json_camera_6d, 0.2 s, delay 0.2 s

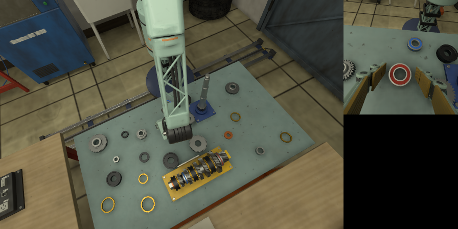R -23 32 926, -13 -7 99, 93 -37 10, 86. Camera 1618, -7 -43 -90
{"arm": {"position": [-0.023, 0.032, 0.926], "rotation": [-0.356, -0.928, -0.112, 0.925, -0.367, 0.098], "gripper": 0.086}}

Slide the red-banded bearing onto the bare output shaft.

{"arm": {"position": [-0.023, 0.033, 0.927], "rotation": [-0.356, -0.928, -0.113, 0.925, -0.367, 0.098], "gripper": 0.054}}
